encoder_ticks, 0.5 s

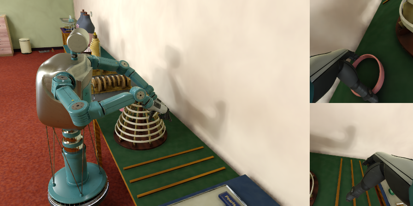R joints 86 60 -66 91 -107 61 -137, 618 -316 313, 8 31 -95, 99 -11 5, 70, tips 15 -12 123, 15 101 125, 6 43 74. L joints 82 36 -115 59 69 -19 37, 638 298 15, 1 0 -100, -99 17 -1, 96, tips 15 22 118, 21 -114 120, 4 -112 123. Torso joints 278. Base. Camera 566 -1423 950, 1 90 -44, 100 0 4
3024,2728,1295,3088,825,2740,493,70,15,-12,123,15,101,125,6,43,74,2981,2458,743,2719,2837,1832,2468,96,15,22,118,21,-114,120,4,-112,123,278,0,0,2048

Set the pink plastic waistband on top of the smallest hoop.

3024,2728,1295,3088,825,2740,493,70,16,-12,123,15,105,124,6,44,75,2980,2457,743,2719,2838,1831,2467,96,15,16,119,21,-105,123,4,-110,122,278,0,0,2048
